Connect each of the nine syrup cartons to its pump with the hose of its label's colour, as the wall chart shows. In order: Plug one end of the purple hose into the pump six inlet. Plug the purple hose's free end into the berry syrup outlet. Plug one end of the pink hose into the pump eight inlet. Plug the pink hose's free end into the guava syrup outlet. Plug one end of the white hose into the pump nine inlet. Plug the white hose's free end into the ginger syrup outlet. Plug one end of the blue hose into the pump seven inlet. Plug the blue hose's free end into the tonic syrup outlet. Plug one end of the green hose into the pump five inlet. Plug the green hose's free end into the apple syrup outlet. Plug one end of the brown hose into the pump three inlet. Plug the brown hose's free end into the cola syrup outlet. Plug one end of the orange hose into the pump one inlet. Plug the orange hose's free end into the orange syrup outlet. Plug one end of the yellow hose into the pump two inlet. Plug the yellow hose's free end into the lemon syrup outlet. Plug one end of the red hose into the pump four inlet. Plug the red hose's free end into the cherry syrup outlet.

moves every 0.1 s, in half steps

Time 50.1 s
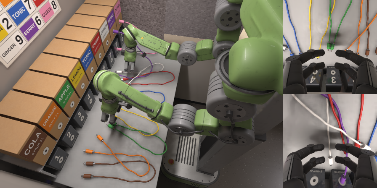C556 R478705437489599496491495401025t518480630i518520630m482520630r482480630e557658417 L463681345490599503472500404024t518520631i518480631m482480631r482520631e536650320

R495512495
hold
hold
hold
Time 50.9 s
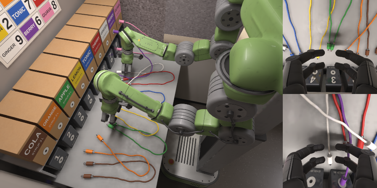C556 R471708437488599498493497400025t518480630i518520630m482520630r482480630e553658417 L463681345490599503472500404024t518520631i518480631m482480631r482520631e536650320

R456532505506496503500
R474534501
R492528499t500502500i500498500m500498500r500502500
R500516500502500502500t500504500i500496500m500495500r500505500
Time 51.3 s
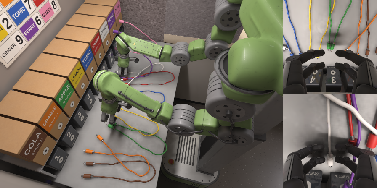C556 R466715438487599500494499400023t518481630i518520630m482519630r482481630e549659418 L463681345490599503472500404024t518520631i518480631m482480631r482520631e536650320

Rt500504500i500496500
R502502500t500504500i500496500m500495500r500505500
Rt500503500i500496500m500495500r500505500
Rt500503500i500496500m500495500r500505500
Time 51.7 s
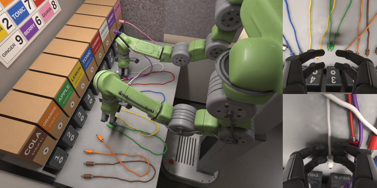C556 R466715438487599501494500400013t518486630i518515630m482515631r482485631e549660418 L463681345490599503472500404024t518520631i518480631m482480631r482520631e536650320

Rt500503500i500496500m500501500r500499500
Rt500503501i500496501r500499500
Rt500503500i500496500
Rt500504500i500495500
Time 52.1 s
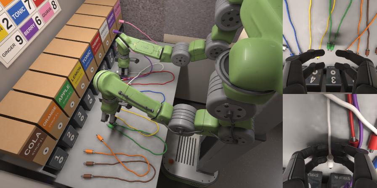C556 R466715438487599501494500400006t518489631i518511631m482516631r482485631e549660418 L463681345490599503472500404024t518520631i518480631m482480631r482520631e536650320

Rt500504500i500495500
Rt500504500i500495500
Ri500494500
Rt500503497i500494496m500494497r500506497
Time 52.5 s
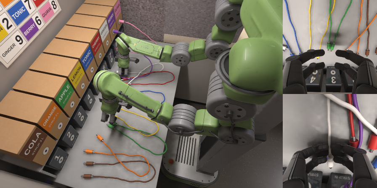C556 R466715438487599501494500400002t518491632i518509632m482516631r482485631e549660418 L463681345490599503472500404024t518520631i518480631m482480631r482520631e536650320

Rt500511492i500483488m500483491r500518490
Rt500517485i500474478m500474482r500526481
Rt500519484i500472476m500473480r500528479
Rt500518486i500474479m500474482r500526481
Rt500514490i500478485m500479487r500522486
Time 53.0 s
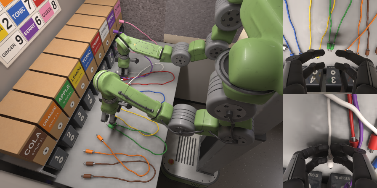C556 R466715438487599501494500400000t518492630i518508630m482515630r482486630e549660418 L463681345490599503472500404024t518520631i518480631m482480631r482520631e536650320

Rt500510494i500484490m500484492r500516491
Rt500508495i500486492m500486493r500514493
hold
R502496500
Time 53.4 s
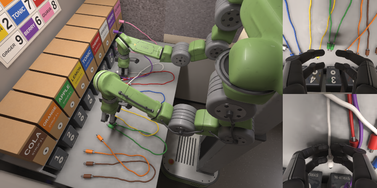C556 R466715438487599501494500400001t518491631i518508631m482514630r482486630e549660418 L463681345490599503472500404024t518520631i518480631m482480631r482520631e536650320

R502470500t500509494
R502438500
R502412500500502500500t500510493i500484490m500485492r500516491
R502398498t500512492i500482488m500482490r500518489
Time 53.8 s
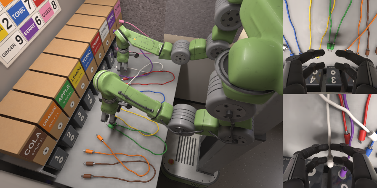C556 R466701438486599501493500400001t518491630i518508631m482514630r482486630e548656418 L463681345490599503472500404024t518520631i518480631m482480631r482520631e536650320

R500392498500504498500t500514490i500479485m500480487r500521486
R500392500500506498500t500515488i500477482m500477484r500523484
R502390502500506498500t500517487i500474480m500475482r500526482
R504390503500508498500t500518485i500472477m500473479r500528479
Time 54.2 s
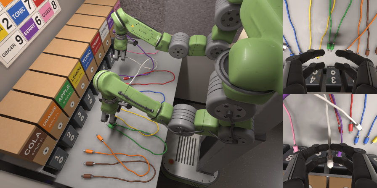C556 R466681438487599502490500401000t518492630i518508630m482514630r482486630e545646419 L463681345490599503472500404024t518520631i518480631m482480631r482520631e536650320

R510396519500508498500t500518486m500473480e485424512 Le498502500
R519404538498508496500
R530424561498510496500i500473478
R540450578500510498500
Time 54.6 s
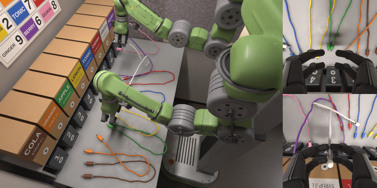C556 R471661448488599502482500402000t518492630i518508630m482514630r482486630e544632422 L463681345490599503472500404024t518520631i518480631m482480631r482520631e536650320

R543472589500508498500
R546488595500508498500t500516488i500475481m500475482r500526482
R546502595502508498500t500518486i500473478m500473480r500528479
R544516591502508498500
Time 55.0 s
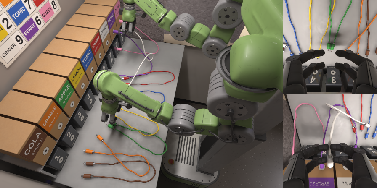C556 R481659469490599502476500403000t518492630i518508630m482514630r482486630e547629430 L463681345490599503472500404024t518520631i518480631m482480631r482520631e536650320

R539536584502506498500e512512531 Le498502500
R531556573502506500500t501515489i500476482m500476484r500525483e511524527
R516578548t501514490i500477483m500477485r500524484e506544517 Le496500500
R501594524t501516489i500475481m500475483r500526482
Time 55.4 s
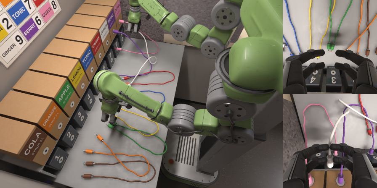C556 R486674483490600502473500404000t518492630i518508630m482514630r482486630e550634436 L463681345490599503472500404024t518520631i518480631m482480631r482520631e536650320

R489600509t500518487i500473478m500473480r500528479
R481600506506500499500
R474596517512500499500
R470588532520500498500
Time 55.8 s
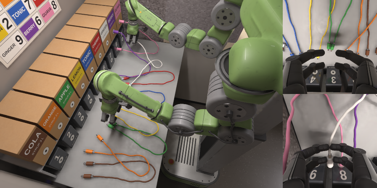C556 R482692486492599506473503404000t518492630i518508630m482514630r482486630e548645436 L463681345490599503472500404024t518520631i518480631m482480631r482520631e536650320

R476568553532500496500
R489548570542500495500
R496528565538500495500
R500512548530500496500
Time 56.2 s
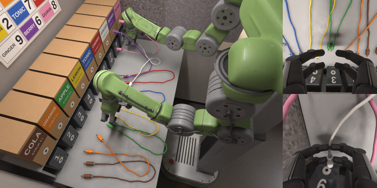C556 R479705501497595531474529408000t518492630i518508630m482514630r482486630e544650437 L463681345490599503472500404024t518520631i518480631m482480631r482520631e536650320

R499502526518498500500
R497500506508498501500i500474480m500474482r500527481
R498498500t500513490i500478484m500478486r500523485
Rt500515489i500476482m500476484r500525483
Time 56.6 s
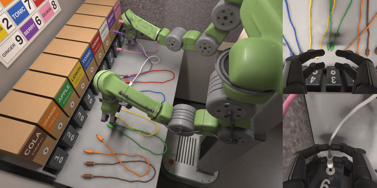C556 R479705504497593537475535410000t518492630i518508630m482514630r482486630e544651437 L463681345490599503472500404024t518520631i518480631m482480631r482520631e536650320

Rt500512491i500479486m500480487r500521486
Rt500509494i500484491m500485492r500516491
Ri500485491m500486492
R494498501t500508494i500486491r500515492
R484500504t500509494
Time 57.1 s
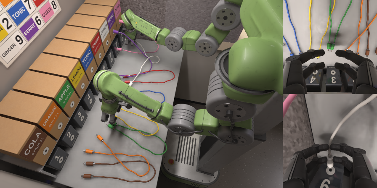C556 R478705504497593537475535410000t518492630i518508631m482514630r482486631e544651437 L463681345490599503472500404024t518520631i518480631m482480631r482520631e536650320

R484500504
R488498503
R490498501
R490496501
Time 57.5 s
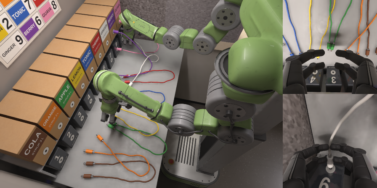C556 R475705505497593537475535410000t518492630i518508631m482514630r482486631e541649438 L463681345490599503472500404024t518520631i518480631m482480631r482520631e536650320

R488496501t500511493i500483489m500484491r500518490
R486498504t500513491i500480486m500481488r500520487
R484498504t500514490i500478484m500478486r500523485
R484498504t500516488i500475481m500476483r500525482
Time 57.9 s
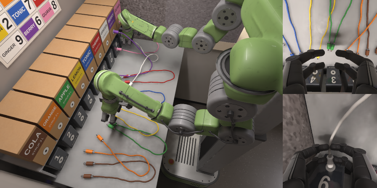C556 R473705506497593536475535410000t518492630i518508631m482514630r482486630e539648440 L463681345490599503472500404024t518520631i518480631m482480631r482520631e536650320

R478494505t500518486i500473478m500474481r500527480
R474494505i500472477m500472480r500528479
R476494505
R486496504t500518486
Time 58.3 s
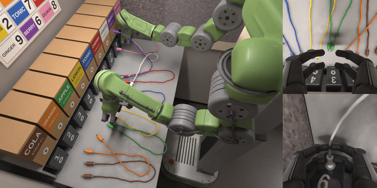C556 R472705506497593536474535410000t518492630i518508630m482514630r482486630e537647441 L464681345490599503472500404024t518520631i518480631m482480631r482520631e536650321

R494494503
R502494500
R504496500
hold
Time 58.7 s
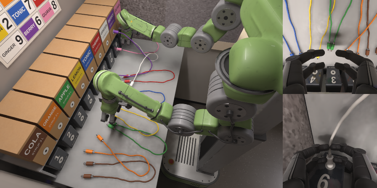C556 R472705506497593537475535410000t518492630i518508630m482514630r482486630e538648440 L463681345490599503473500404024t518520631i518480631m482480631r482520631e536650320

R502496498
hold
Rm500473479
hold
Rt500512490i500479484m500478485r500523485
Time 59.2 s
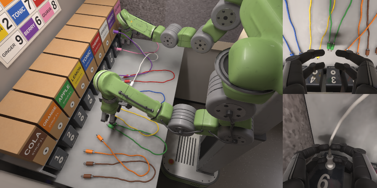C556 R472705506497593537475535410000t518492630i518508630m482514630r482486630e538648440 L463681345490599503472500404024t518520631i518480631m482480631r482520631e536650320

R504496498t500500497i500496495m500492495r500508495
Rt500489500i500510500m500504500r500496500
R506496497t500488501i500513501m500507500r500494500
R510478483496500502500t500488501i500514501m500508500r500493500
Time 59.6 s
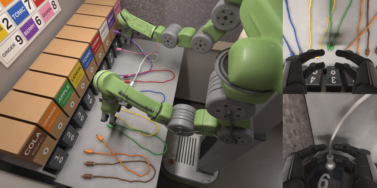C556 R472705505497593536475534410018t518482630i518516630m482518630r482483630e538648440 L463681345490599503472500404024t518520631i518480631m482480631r482520631e536650320

R516458464490500503500t500495501i500508501
R523456439476500503500t500499500i500502500m500502500r500498500
R530464420462500505500t500504500i500498500m500498500r500502500
R539458423460502505500t500505499i500497499m500498499r500502499
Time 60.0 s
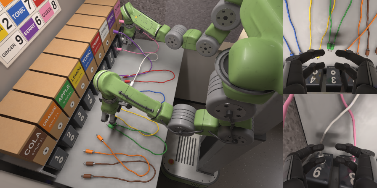C556 R477696491493598518474516405023t518481630i518520630m482520630r482480630e544648437 L463681345490599503472500404024t518520631i518480631m482480631r482520631e536650320

R544442436464502504500t500508497i500492496m500492496r500508496
R539422459476500505500t500499500i500499500m500499500r500501500
R533408476486500504500t500502499i500493498m500493498r500507498
R525400487494500503500t500497502i500502502m500501502r500498502
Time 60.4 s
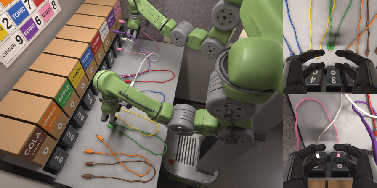C556 R485679484489599505472501404015t518484629i518515629m482515628r482485629e550643435 L463681345490599503472500404024t518520631i518480631m482480631r482520631e536650320

R517396488498498502500t500502499i500496499m500497499r500504499
R512396480503492506500t500498502i500503502m500504503r500497502
R506404469505482507500t500499501
R495434442505466505500m500503502
